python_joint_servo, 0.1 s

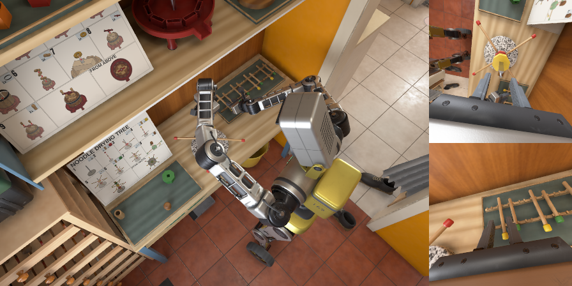R joints 59 45 -87 96 13 -60 -93, 573 -238 85, 75 -14 -64, -18 -98 0, 26. L joints 114 4 -111 59 -60 87 131, 520 10 324, -1 0 -100, 99 -17 -1, 42. Torso joints 490. Base. Camera 41 527 1471, 29 -33 -90, -78 -62 -2
right.servo_j([1.021, 0.792, -1.513, 1.684, 0.221, -1.051, -1.629])
right.gripper.move(0.026)
left.servo_j([1.988, 0.062, -1.934, 1.038, -1.040, 1.521, 2.285])
left.gripper.move(0.042)
torso.move(0.490)
base.move(0.000, 0.000, 0.000)

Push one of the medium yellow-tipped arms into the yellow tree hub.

right.servo_j([1.007, 0.744, -1.517, 1.566, 0.209, -0.980, -1.632])
left.servo_j([1.957, 0.069, -1.949, 1.062, -1.059, 1.480, 2.296])
